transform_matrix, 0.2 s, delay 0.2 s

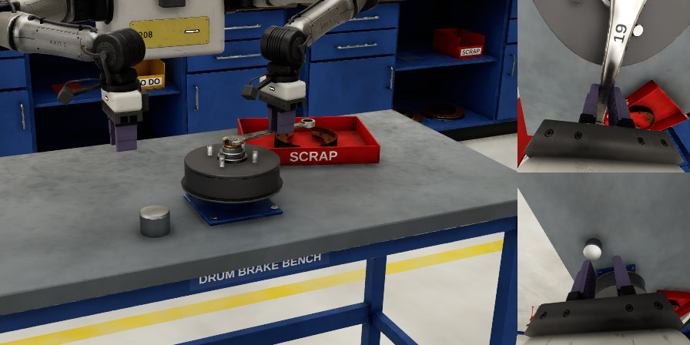R 618 -271 178, 0 0 -100, -100 0 0, 30. L 568 83 150, -1 0 -100, -98 -22 1, 19. Base. Camera 2049 -641 682, -85 39 -36, 41 91 1
right matrix: -0.003 -1.000 -0.003 0.618 -1.000 0.003 0.002 -0.271 -0.002 0.003 -1.000 0.178; gripper: 0.030
left matrix: 0.216 -0.976 -0.013 0.568 -0.976 -0.216 0.003 0.083 -0.006 0.012 -1.000 0.150; gripper: 0.019
base: 0.000 0.000 0.000

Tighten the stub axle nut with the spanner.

right matrix: -0.003 -1.000 -0.002 0.619 -1.000 0.003 0.001 -0.272 -0.001 0.002 -1.000 0.179
left matrix: -0.182 -0.983 0.004 0.621 -0.983 0.182 -0.003 0.083 0.002 -0.005 -1.000 0.152; gripper: 0.000
